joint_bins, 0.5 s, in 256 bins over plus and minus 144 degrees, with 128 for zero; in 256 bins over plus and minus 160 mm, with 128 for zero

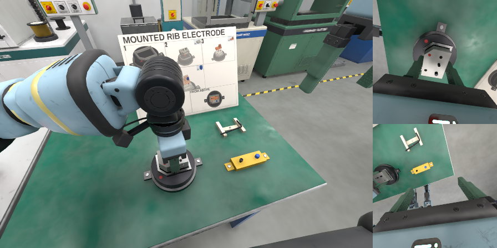R joints 153 61 -81 111 -61 116 -121, 398 -310 266, 0 0 -100, 0 -100 0, 110. L joints 124 14 -83 108 94 -96 12, 412 -4 68, 0 -1 -100, 99 14 0, 54. Torso joints 342. Base. Head -8 46. Camera 215 -12 393, 69 -10 -72, -15 -99 0

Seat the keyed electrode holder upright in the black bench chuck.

128 128 128 128 128 128 128 255 127 128 127 128 127 129 128 102 128 128 128 128 128 128
